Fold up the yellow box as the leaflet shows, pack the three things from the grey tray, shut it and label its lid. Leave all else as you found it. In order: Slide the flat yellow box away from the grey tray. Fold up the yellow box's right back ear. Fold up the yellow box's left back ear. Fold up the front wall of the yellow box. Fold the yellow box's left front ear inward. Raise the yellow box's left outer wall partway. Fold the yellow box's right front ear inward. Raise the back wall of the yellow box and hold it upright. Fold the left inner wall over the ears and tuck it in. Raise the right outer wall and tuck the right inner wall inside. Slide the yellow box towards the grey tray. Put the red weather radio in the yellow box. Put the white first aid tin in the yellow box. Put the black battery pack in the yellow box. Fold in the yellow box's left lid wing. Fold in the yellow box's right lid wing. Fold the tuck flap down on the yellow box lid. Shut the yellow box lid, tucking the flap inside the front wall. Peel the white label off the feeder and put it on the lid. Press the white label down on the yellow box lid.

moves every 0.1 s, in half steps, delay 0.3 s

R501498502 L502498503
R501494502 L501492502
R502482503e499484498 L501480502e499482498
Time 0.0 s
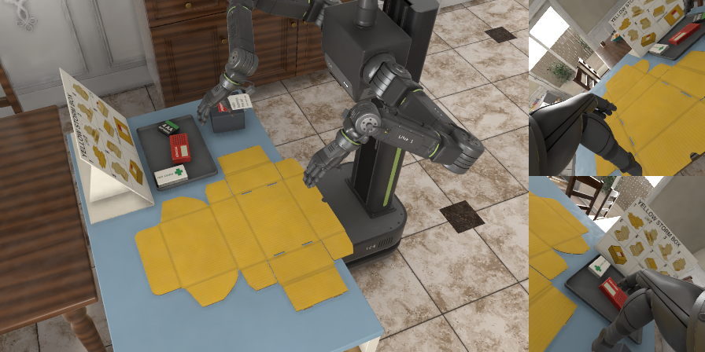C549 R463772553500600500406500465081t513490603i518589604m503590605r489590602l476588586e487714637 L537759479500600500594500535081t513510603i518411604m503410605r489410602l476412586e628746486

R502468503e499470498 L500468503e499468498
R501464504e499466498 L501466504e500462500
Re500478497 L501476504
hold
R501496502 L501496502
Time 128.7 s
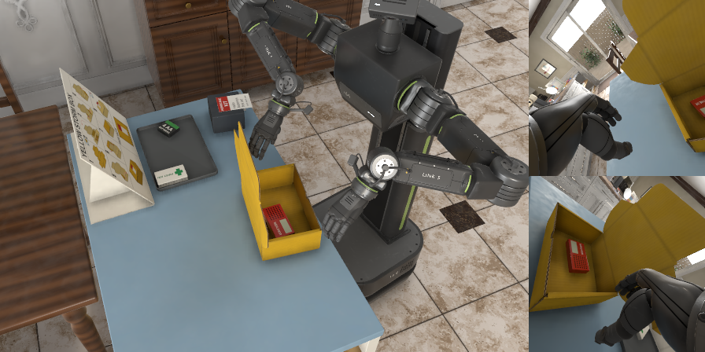C549 R500774522482598500452491412067t513499605i517579606m503579605r489579602l476580590e490699601 L541760436491599494579510560036t512485605i518436605m503437605r490436602l477434592e639730445

R455504573503452510500e512572630
R433504557503452510500e514574610
R411504541503452510500e514568583
R390504522502454509500e506550544
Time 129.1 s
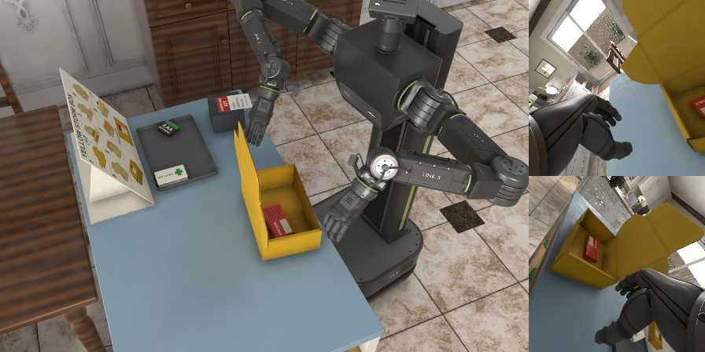C549 R495774536477597497479492403067t513499605i517579606m503579605r489579602l476580590e489706626 L541760437491599494579510560036t512485605i518436605m503437605r490436602l477434592e639730445

R377506504502458509500
R371504486501466507500
R370504469499472506500
R373504454498478504500
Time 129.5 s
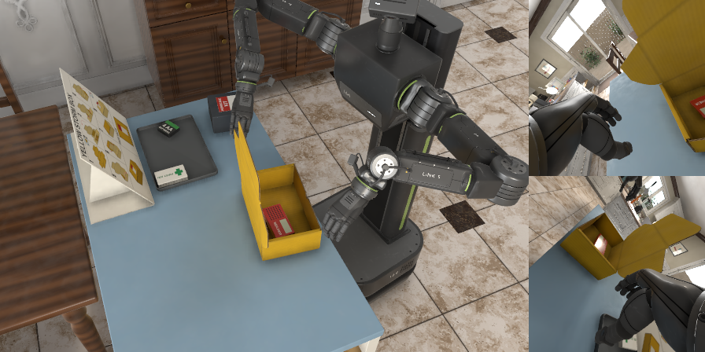C549 R480775542473596491507493401067t513499605i517579606m503579605r489579602l476580590e491718642 L541760437491599494579511560036t512485605i518436605m503437605r490436602l477434592e639730445

R376508447500482503500
R377512446500484503500e463538403
R377518446500484503500e467540389
R384532451498486504500
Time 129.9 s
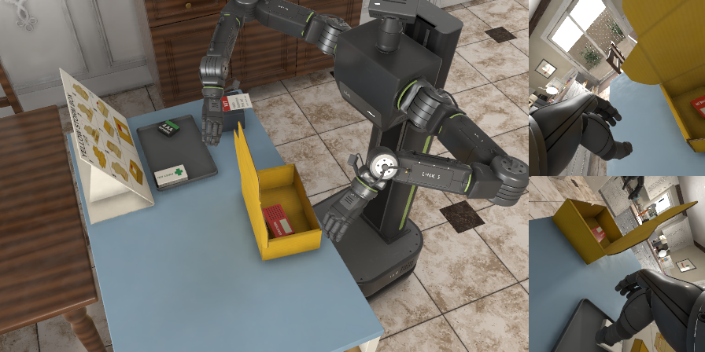C549 R457776537473595487523493403067t513499605i517579606m503579605r489579602l476580590e487721635 L541760437491599494579511560036t512485605i518436605m503437605r490436602l477434592e639730445

R396556457498490504500
R424560470500494503500
R459544483
hold
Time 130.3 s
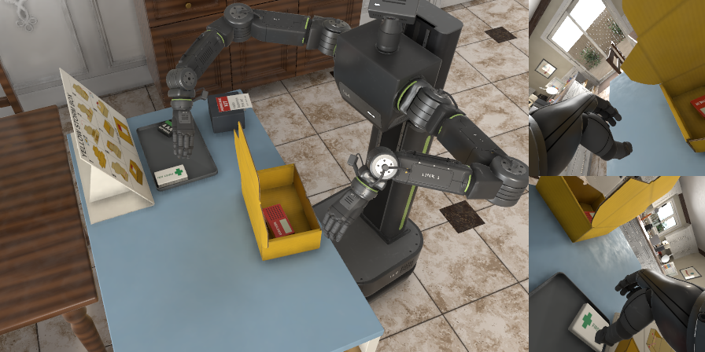C549 R436780527474595484532493405067t513499605i517579606m503579605r489579602l476580590e481728617 L541760437491599494579510560036t512485605i518436605m503437605r490436602l477434592e639730446

hold
hold
hold
R501538504500496503500
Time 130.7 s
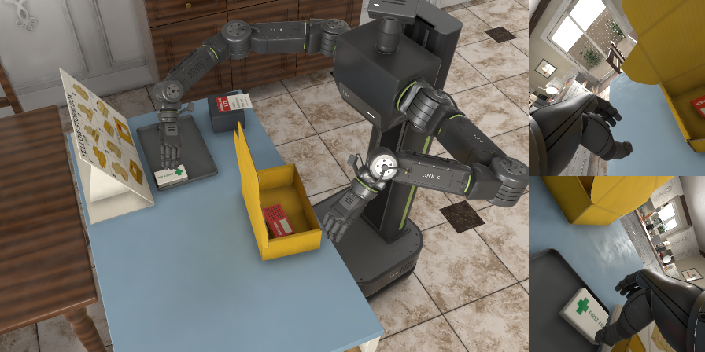C549 R428787524474595483533493406067t513499605i517579606m503579605r489579602l476580590e480736606 L541760437491599494579510560036t512485605i518436605m503437605r490436602l477434592e639730446

R501574507500494503500
R501592507
R499578506
R501550507e502524486
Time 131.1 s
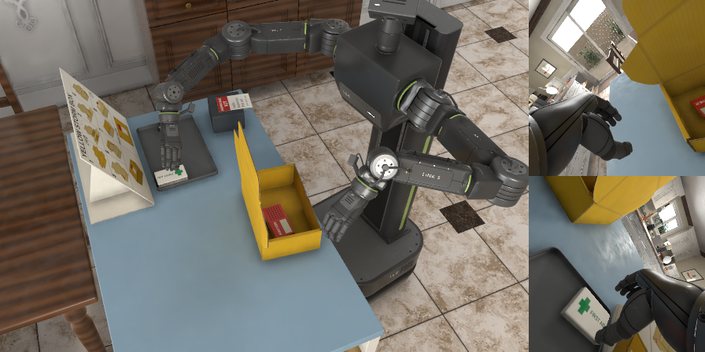C549 R428790524473595483534493406067t513499605i517579606m503579605r489579602l476580590e480737606 L541760437491599494579510560036t512485605i518436605m503437605r490436602l477434592e639730446

R499526511500500500500
R498512514i501500500
R497508515
hold
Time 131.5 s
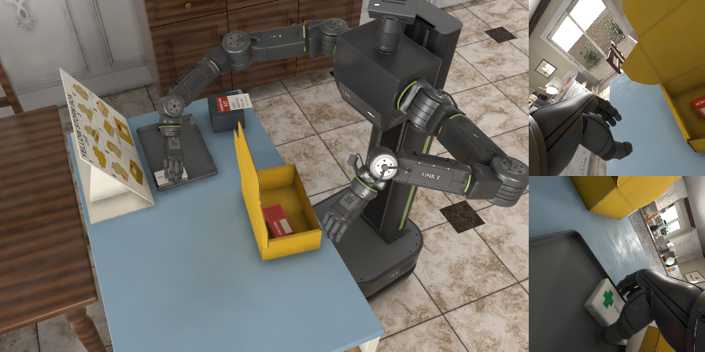C549 R428802525473595483536493407067t513499605i517579606m503579605r489579602l476580590e481745604 L541760437491599494579510560036t512485605i518436605m503437605r490436602l477434592e639730446

hold
R501502504
hold
hold
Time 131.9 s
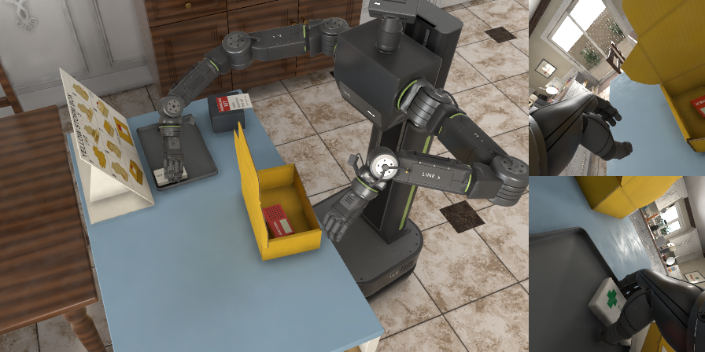C549 R427804527473595483536493407067t512500605i518579606m503579605r489579602l476580590e481745604 L541760437491599494579510560036t512485605i518436605m503437605r490436602l477434592e639730446

Rt500505500i500497500m500495500r500495500l500496502
hold
Ri500497500m500495500r500495500l500496502
Rt501505500i500497500m500495500r500495500l500495501
Rt501505500i500497500m500495500r500495500l500494501
Rt501505500i500497500m500495500r500495500l500496500
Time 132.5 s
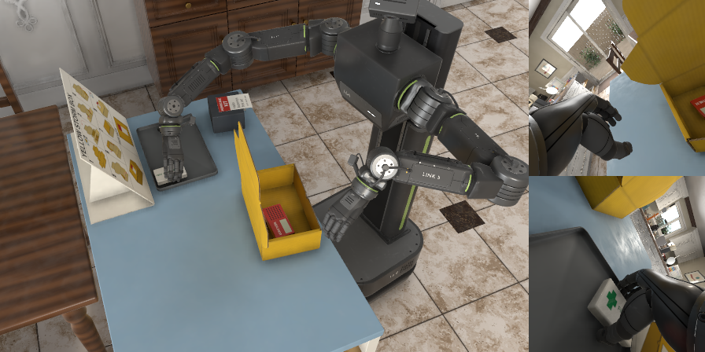C549 R427804527473595483536494407062t512501604i518577606m503576605r489576602l476577591e481745604 L541760437491599494579510560036t512485605i518436605m503437605r490436602l477434592e639730446

R503500500t501501500i500497500m500501500r500495500l500500499
Ri500496500m500501500r501500500l500502498
Rr500501500
Ri500496500
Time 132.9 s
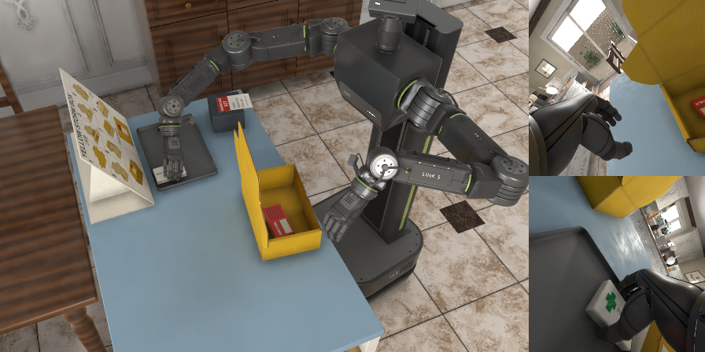C549 R427804527473595483536494407056t512503604i518573606m503571606r489570602l477568593e481745604 L541760437491599494579510560036t512485605i518436605m503437605r490436602l477434592e639730445

Rt501507501i500499500m500499500r500499500l499499499
Rt502516500i500495499m500496499
Rt502525498i499490499m500494499r500497500
Rt503526497i499488499m500494499
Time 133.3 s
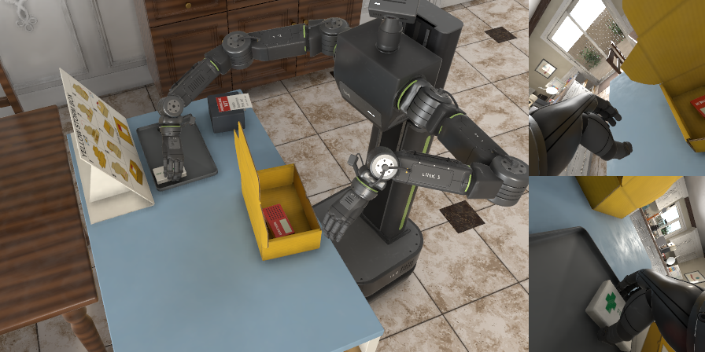C549 R427804527473595483536494407057t511502604i518570606m503572605r489571602l477570592e481745604 L541760437491599494579510560036t512485605i518436605m503437605r490436602l477434592e639730446

R501492502i499487499m500493499r500496500l500499500
R503478500
R501450502m500492499
R501414502t501524497
R504410502
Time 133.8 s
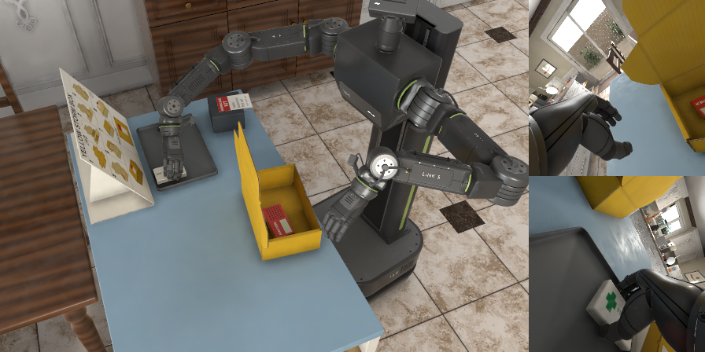C549 R427803527473595483536494407053t512505604i517571605m503571605r489570602l477568591e481745604 L541760437491599494579510560036t512485605i518436605m503437605r490436602l477434592e639730446

R502436503
Rt499524497i500486499r500497499
hold
hold
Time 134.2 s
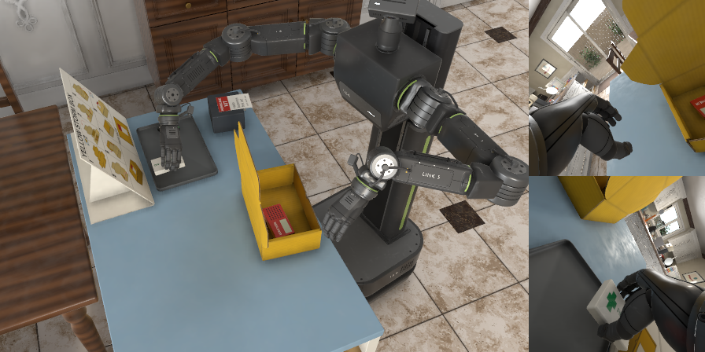C549 R427791527473595483536493407053t513506604i517571605m503571605r489569602l477567591e480740607 L541760437491599494579510560036t512485605i518436605m503437605r490436602l477434592e639730446

hold
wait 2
R503498500
hold
hold
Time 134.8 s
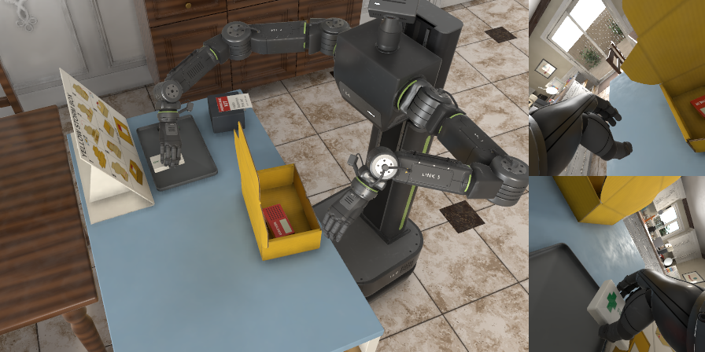C549 R427789527473595483536493407053t512506604i518571606m503571605r489568602l477567591e480738607 L541760437491599494579510560036t512485605i518436605m503437605r490436602l477434592e639730446

hold
R529464511e502470532 Le497500500
R559436520500502500500
R593426535500506500500
R613444544500510500500
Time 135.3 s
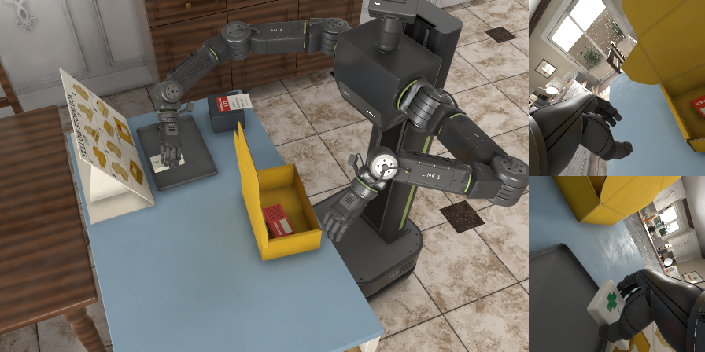C549 R427789527473595483536493407053t512506604i518571606m503571605r489568602l477567591e480738607 L541760437491599494579510560036t512485605i518436605m503437605r490436602l477434592e639730446

R625464550499510498500e530452608
R629476549499510498500e535456597
R630482551500510497500e537464587
R632488550500512497500e538474579
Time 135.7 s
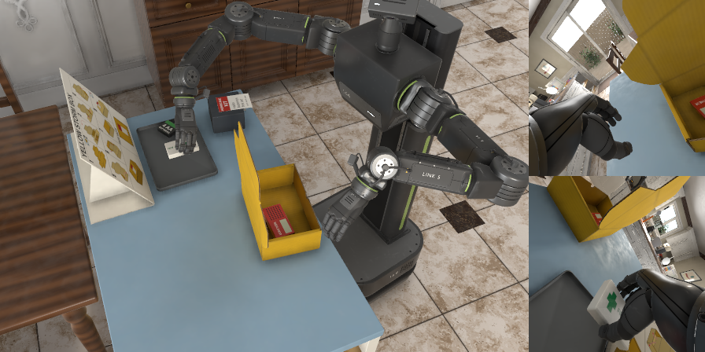C549 R442779533471594484532494406053t512506604i518571606m503571605r489568602l477567591e482729621 L541760437491599494579510560036t512485605i518436605m503437605r490436602l477434592e639730446

R634490543500512497500e537482570
R638492532500512497500e530484552
R640490511500510497500e518484527
R637490490499510498500e504480495
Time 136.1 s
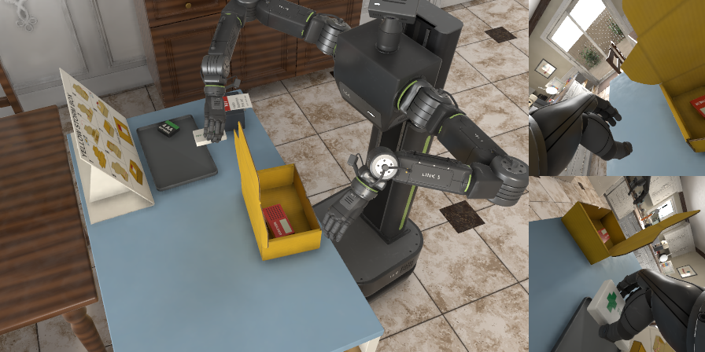C549 R463776541470594486526494404053t512506604i518571606m503571605r489568602l477567591e488722638 L541760437491599494579510560036t512485605i518436605m503437605r490436602l477434592e639730446

R622492459499508498500
R603494428
R578496399
R561500382e462470353
